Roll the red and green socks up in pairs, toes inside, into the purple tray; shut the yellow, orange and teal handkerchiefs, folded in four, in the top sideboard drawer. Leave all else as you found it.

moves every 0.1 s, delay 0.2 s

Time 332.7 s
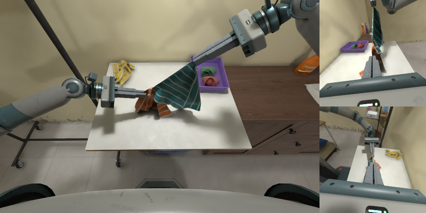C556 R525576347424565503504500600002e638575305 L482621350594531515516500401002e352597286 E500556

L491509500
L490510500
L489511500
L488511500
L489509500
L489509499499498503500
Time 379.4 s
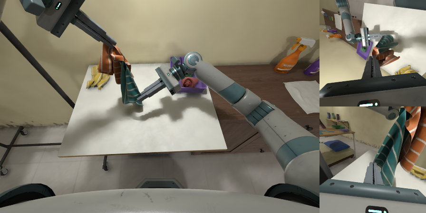C556 R473621342417538460457500590002e594614317 L460567357550582528429558460002e366568318 E500556

L500499499
hold
hold
hold
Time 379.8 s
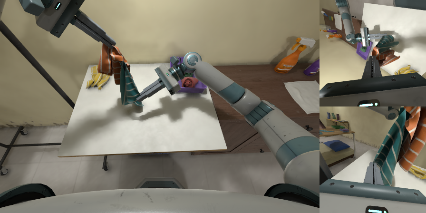C556 R473621342417538460457500590002e594614316 L460567357550582528429558460002e367568317 E500556

hold
hold
hold
hold
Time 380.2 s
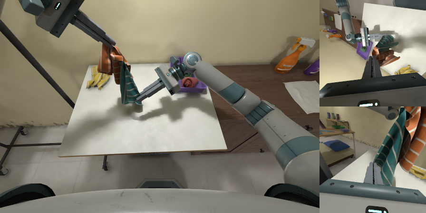C556 R473621342417538460457500590002e594614316 L459567357550582528429558460002e366568317 E500556

hold
hold
hold
hold
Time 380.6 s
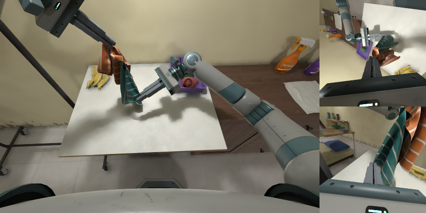C556 R473621342417538460457500590002e594614317 L459567357550582528429558460002e366568317 E500556

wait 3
R506496502501502499500 L501500502499497499500
R511492506502504498500 L500502505498493498500
R519487513504507496500 L499504510497489497500
R525484517505510494500 L498505514496485496500
R528482521506511494500 L498506516495483496500
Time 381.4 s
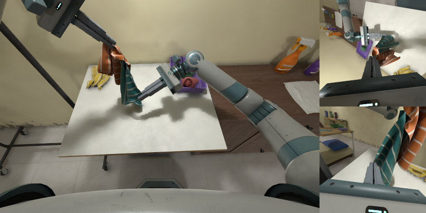C556 R476619344416541464461499592002e597612316 L459568359550581530433558454002e366569317 E500556

R528481523506512494500 L497506516495482495500
R527480526506512493500 L497507516495481495500
R525480527506513493500 L497507516495481495500
R523479529507513493500 L497507517495481495500
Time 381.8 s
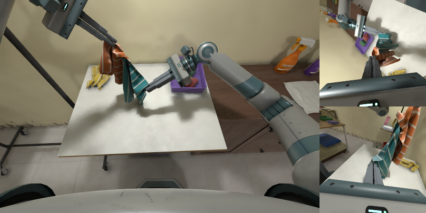C556 R486613353416550479474495596002e607605316 L458570365548581535448558437002e366571317 E500556

R521480530507514493500 L497507517495482495500
R519480532507514492500 L497507517495482495500
R518480533507514492500 L497506516494482495500
R516481535507514492500 L497506516494482495500
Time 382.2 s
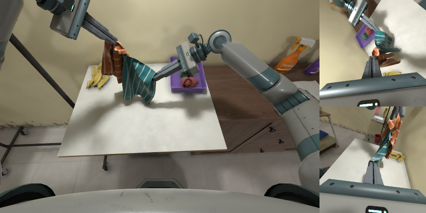C556 R493606363419558497489489599002e612596318 L457573372544580540467556424002e367572317 E500556

R516482536507514492500 L497506516495481495500
R515482536507514492500 L496507516495481496500
R514481537507514492500 L496507516495481496500
R512482537507514492500 L496507516495482495500
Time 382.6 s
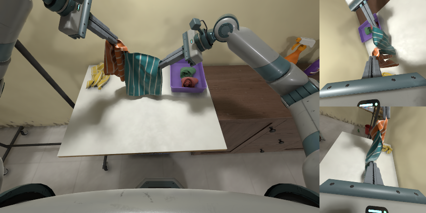C556 R499600376426565515504481598002e614588321 L456576378540581544489551415002e369573319 E500556

R510483537507513492500e492477514 L496507516495482495500
R507486532506511493500e491480513 L497506513496485496500
R505488525505509495500 L498504510497488497500
R503492514 L499502505498493498500
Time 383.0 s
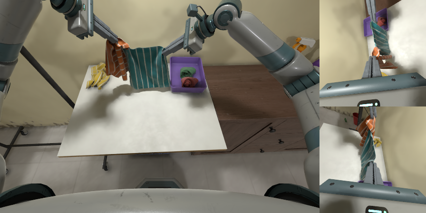C556 R503594390437570532517472594002e612580326 L454579384534582547512545412002e372575320 E500556

hold
hold
hold
hold
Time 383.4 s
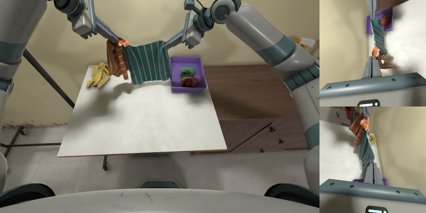C556 R503592393439571536520470593002e611578327 L454579385533582547516544412002e372575321 E500556

hold
L501499499
R502499499 L502499499
hold
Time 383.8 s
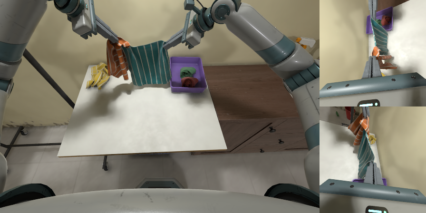C556 R503592393439571536520470593002e611578327 L454579385533582547516544412002e372575321 E500556

hold
hold
hold
hold
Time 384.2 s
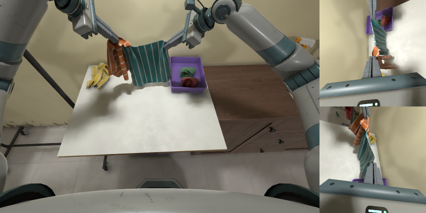C556 R504592393439571536520470593002e611578327 L454579385533582547516544412002e373575321 E500556

hold
R500499498
hold
hold
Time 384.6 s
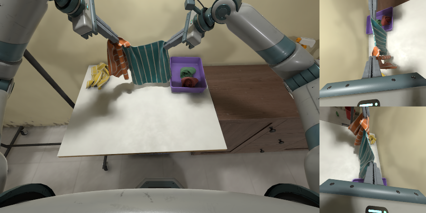C556 R504592393439571536520470593002e611578327 L454579385533582547516544412002e373575321 E500556

hold
hold
hold
hold
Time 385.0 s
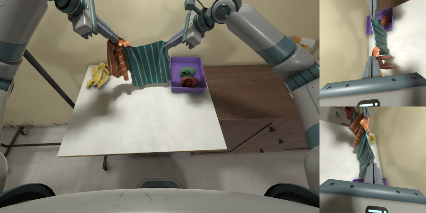C556 R503593393439571536520470593002e611578327 L454579385533582547516544412002e373575321 E500556

hold
hold
hold
hold
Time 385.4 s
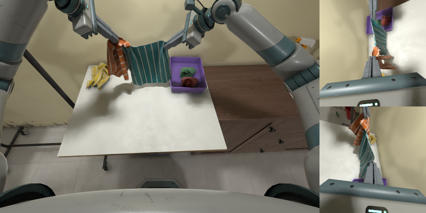C556 R503593393439571536520470593002e611578327 L454579385533582547516544412002e373575321 E500556

hold
hold
hold
hold
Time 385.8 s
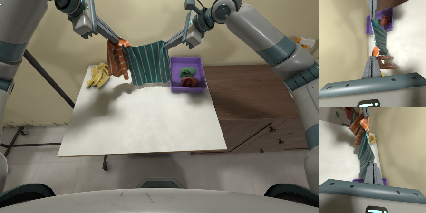C556 R503593393439571536520470593002e611578327 L454579385533582547516544412002e373575321 E500556

hold
hold
hold
hold
hold
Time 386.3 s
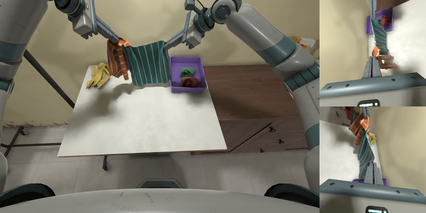C556 R503593393439571536520470593002e611578327 L454579385533582547516544412002e373575321 E500556

hold
hold
hold
hold
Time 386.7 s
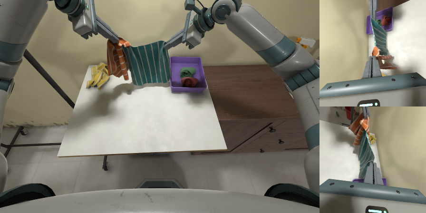C556 R503593393439571536520470593002e611578327 L454579385533582547516544412002e373575321 E500556

R499499504501500498500 L498499503500499500500
R497500510501500495500 L496499509
R494500517502499492500 L492500518500498501500
R492501523503499490500 L489501524501498501500
R491501526503499489500 L488501527501497502500
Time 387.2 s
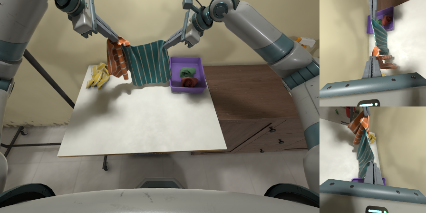C556 R502593396442573536518469593002e608576329 L453580389533582547517544412002e373575321 E500556

R491501527503499488500 L487501528502497502500
R491500527503499488500 L488500528501497501500
R491500527504499488500 L487500528501497501500
R491500527504499488500 L487501528501497501500
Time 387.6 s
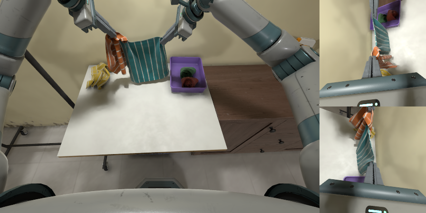C556 R499594406452579537512464592002e598570336 L449580398530582548519545413002e375574322 E500556

R491500528504499488500 L487501528502496501500
R491500528503499488500 L488501528502497501500
R492500527503499488500 L489501527502497502500
R494499522503499490500 L490500523501497502500
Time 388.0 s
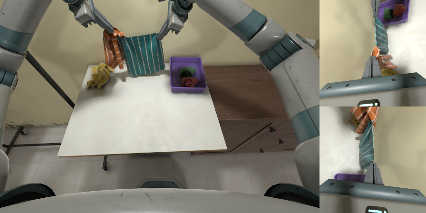C556 R496594416463584539504460591002e586563341 L444581409527582550522546414002e376573324 E500556

R496499516503499492500 L493499517
R498498509 L496498509
L499499503
R501499500
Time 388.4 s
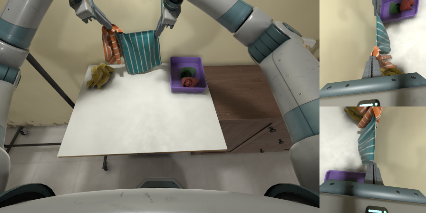C556 R494594423472587541499457590002e577559343 L441582416524582551523547415002e379571326 E500556

R501499499
hold
hold
hold
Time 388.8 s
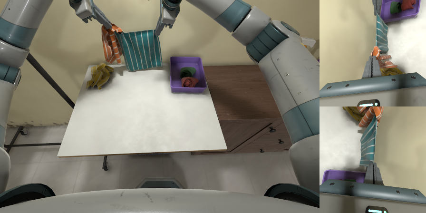C556 R494594423472586541499456590002e577559343 L441582416524582552523547415002e379571326 E500556

hold
hold
hold
R501504496 L502504496
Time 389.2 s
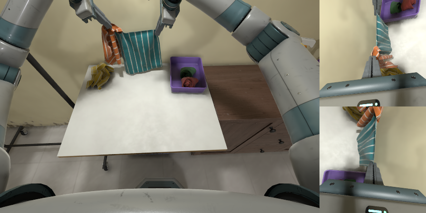C556 R494594423472586541499457590002e577559343 L441582416524582552523547415002e379571326 E500556

R501509494 L503510492
R502517490 L503518487
R503521486 L503523483
R504524483500500499500 L503526479500498499500
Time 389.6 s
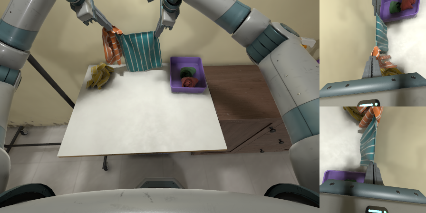C556 R494598421472586541499456590002e578561343 L441586413524582552523547415002e377574324 E500556

R504524481501500499500 L504527477499497498500
R503524480501500498500e509513496 L505526475498496498500
R504523480502500497500 L504525474497496498500
R504522479502500497500 L504524474497496497500
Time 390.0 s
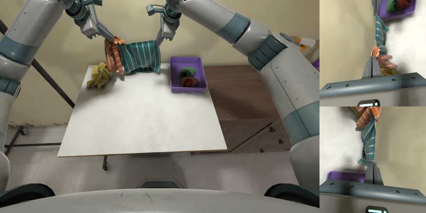C556 R495606416473586542498456590002e583567341 L442595407524582552526546415002e374581319 E500556

R504522478502500497500 L504524473497495497500
R504521478502500496500 L504524473497495497500
R503521477502500496500 L504524472497495498500
R503520477502500496500 L504523472497496498500
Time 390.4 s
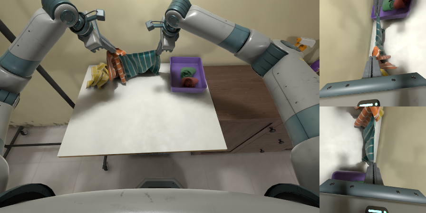C556 R496614409476586545497453588002e586571339 L443604398524583551533542416002e371587314 E500556

R503520477502500497500 L504523472497496498500
R504521477502500497500 L504523472498496498500
R504521477502501497500 L504523472498496498500
R504521477 L504523472498497498500
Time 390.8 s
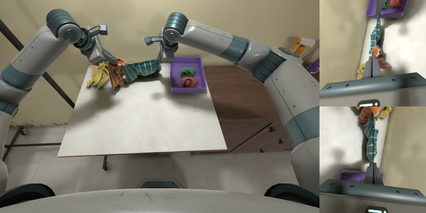C556 R497622401480586547495451587002e588576338 L445612389523584549538539416002e368592309 E500556

R503521477501500498500 L504523472498497499500
R503520477501500498500 L504523472498497499500
R504520477502500497500 L505522472498497499500
R504520477 L504522472498497498500
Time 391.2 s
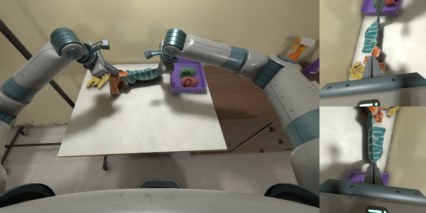C556 R498630393483586549494450586002e590581336 L446622378523584549543536417002e366597303 E500556

R504519477502500498500 L504522471498497498500
R504520476501500498500 L504522471498496498500
R504518476502500498500 L505521471498496498500
R504518475502501498500 L505521471498496498500
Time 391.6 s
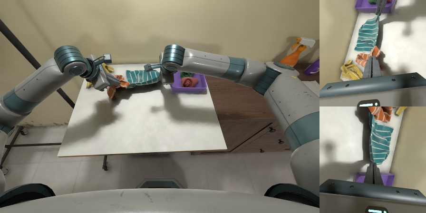C556 R499637386485585550493448585002e592586334 L447629370523585548546534418002e363602297 E500556

R504518474503501498500 L504521471498496498500
R503517474503501499500 L504521471498496499500
R504516474504500499500e503513493 L504521470498496499500
R504515474504500499500 L504521470498496498500
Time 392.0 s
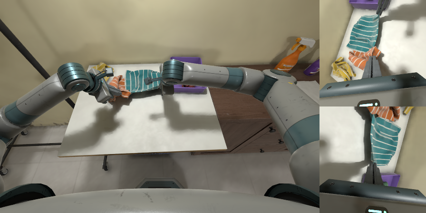C556 R500643377487584553492446584002e593591331 L448636360522585547551531420002e362607291 E500556

R504514473504500499500 L504521470498495498500
R504512473504501499500 L504520470497495498500
R504510473504501499500 L505520471497495498500
R504508476504501499500 L504517475
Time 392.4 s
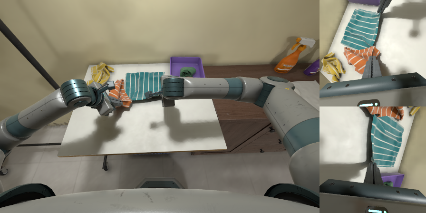C556 R501648368488581557492442581002e594596329 L449644350522586546556528422002e362611284 E500556

R503505481 L503512480499497499500
R502502488502500499500 L502506488
hold
hold
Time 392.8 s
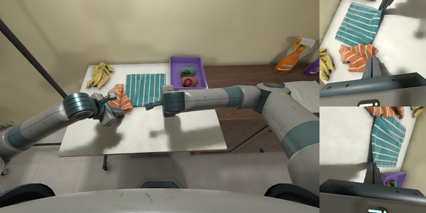C556 R502651362490579561492439579002e593600327 L450649343521586546560525424002e361615280 E500556

R500500499 L501500499
hold
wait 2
R501498499500500501514 L501498499500500500514
R501497499500500501520 L501497499500500500524
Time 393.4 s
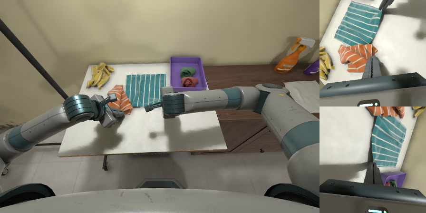C556 R502651361490579561492439578002e593600326 L450649343521587545560525424002e362615279 E500556

R501496499
L500497499
hold
hold
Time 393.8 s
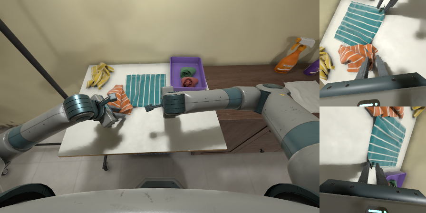C556 R502650361489579561492439579022e593600326 L450649342521587545560525424026e362615280 E500556

hold
R502494496500500500505 L501491499498501501504
R503488492500500500506 L502482499496501503500
R504481486 L502471500492502506500
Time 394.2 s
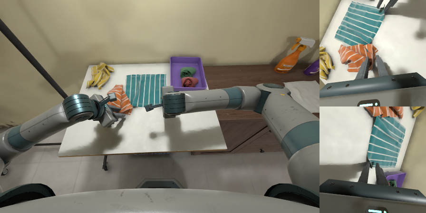C556 R502650361490579561492439579022e593600327 L450649342521587545560525424029e362614280 E500556

R504476481 L500463503490503508500
R503474479498501501500 L497461511490503508500e513469552
R502475479496502503503 L493463519491503507503e504456548
R500478480493503505500 L489470528492502505500e496448539
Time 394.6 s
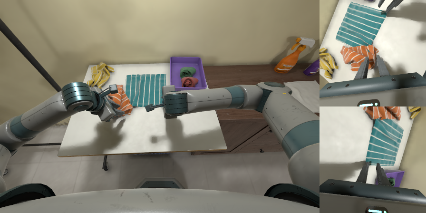C556 R503643356489579560492439579028e593598328 L450639343516592537556522420030e366608294 E500556

R498480481491504507500 L486475534494501504500e496453530
R496481482489504509500 L485481538495501504500
R495483482488504509500 L485486539495501504500
R494484483488505509500 L485492541496501503500
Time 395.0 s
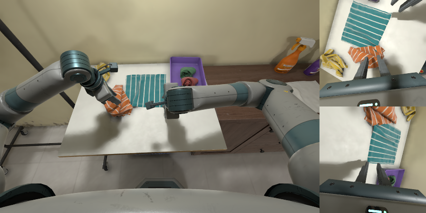C556 R503636350486583554499445584031e593597328 L446629353511595528553518417033e365593306 E500556

R493484484489505509505 L486496543497501502500
R491485486489505509500 L487500543498501502500
R490487487489504510500 L487501544499501502500
R489489488488504510500 L488505543499501502500
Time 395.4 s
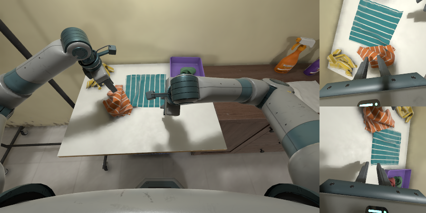C556 R500630344479588543509458590036e593597328 L441627368508597522551515415033e368588311 E500556

R488490489488504509500 L489507542499500502500
R489492492490504508500 L491508535
R491494494493503506503 L494507527500500501500
R495497496 L497504516
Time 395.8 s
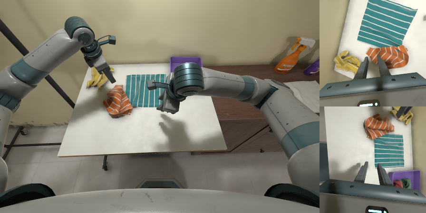C556 R496627340471590532518473595036e593598328 L436629383506598519550514415033e372587316 E500556

R497498497498501502495
hold
hold
hold
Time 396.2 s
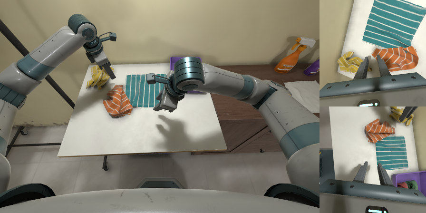C556 R494626339468591528521478595034e593599327 L435630389506598519550514414033e374587317 E500556

hold
hold
L500504501498500501500
L500511503496500502500
L499520505493500503500
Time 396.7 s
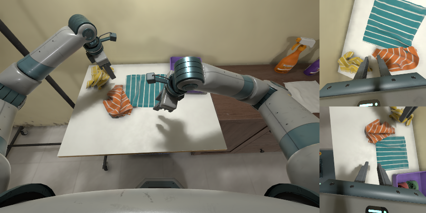C556 R494626339468591528522479595034e593599327 L435631390505598518550513414033e374587318 E500556

L499526506490500503500
L498530505488500504500
R501499499 L499532503488500504500
L500533500492500503500
